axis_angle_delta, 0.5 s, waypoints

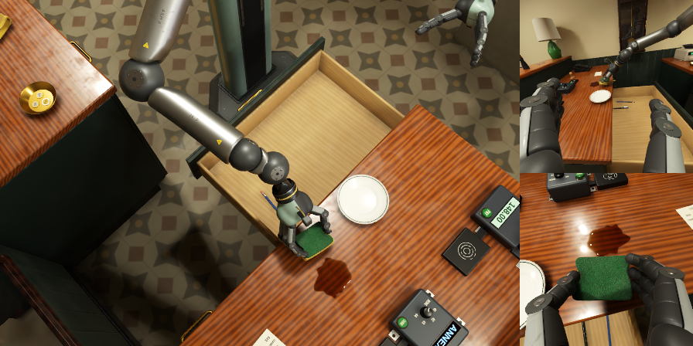R 648 -477 231, 70 -12 -70, -17 -99 0, 72, tips 0 -49 145, 23 36 146, 0 40 147, -23 42 147. L 570 79 422, 8 -99 -8, -98 -7 -20, 126, tips 0 76 145, 23 -74 147, 0 -74 147, -23 -74 147. Camera 747 -708 1420, -25 21 -94, 71 71 -3

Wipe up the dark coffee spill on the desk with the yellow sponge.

right position: 4.3 -8.1 -0.3; rotation: 0.17 0.54 -0.82 8.7; gripper: 5.6; thumb: 0.0 0.4 0.0; index: 0.0 0.0 0.0; middle: 0.0 -0.2 0.0; ring: 0.0 -0.4 0.0
left position: 0.0 0.0 0.0; rotation: -0.70 -0.70 -0.16 0.1
